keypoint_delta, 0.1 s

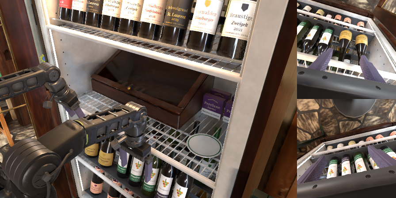R -43 673 613, 0 100 0, -78 0 63, 110. L -312 581 838, 20 94 28, -80 -1 60, 72. Camera 1808, 1 50 87, 100 -1 0

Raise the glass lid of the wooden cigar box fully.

R500500500500500500500500500 L518469482528485518507485538
